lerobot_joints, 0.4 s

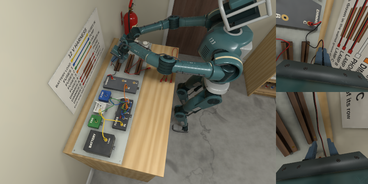R joints 74 7 -74 44 47 -59 131, 726 -91 93, 58 1 -82, 82 0 58, 34. L joints 98 14 -112 55 82 -52 139, 719 124 171, 58 0 -82, 82 1 58, 3. Torso joints 446. Base. Camera 375 860 1019, 11 -52 -85, -97 -22 1
{"right_j1.pos": 73.8, "right_j2.pos": 7.3, "right_j3.pos": -73.6, "right_j4.pos": 44.0, "right_j5.pos": 47.0, "right_j6.pos": -59.2, "right_j7.pos": 130.9, "right_grip.pos": 31, "left_j1.pos": 97.9, "left_j2.pos": 14.4, "left_j3.pos": -112.0, "left_j4.pos": 55.1, "left_j5.pos": 81.6, "left_j6.pos": -52.2, "left_j7.pos": 139.3, "left_grip.pos": 3, "t1.pos": 445.9, "forward.pos": 0.0, "left.pos": 0.0, "turn_left.pos": 0.0}

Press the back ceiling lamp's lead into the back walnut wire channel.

{"right_j1.pos": 73.7, "right_j2.pos": 5.7, "right_j3.pos": -73.3, "right_j4.pos": 40.5, "right_j5.pos": 47.3, "right_j6.pos": -57.7, "right_j7.pos": 129.4, "right_grip.pos": 0, "left_j1.pos": 97.9, "left_j2.pos": 14.4, "left_j3.pos": -112.0, "left_j4.pos": 55.1, "left_j5.pos": 81.6, "left_j6.pos": -52.2, "left_j7.pos": 139.3, "left_grip.pos": 0, "t1.pos": 445.9, "forward.pos": 0.0, "left.pos": 0.0, "turn_left.pos": 0.0}
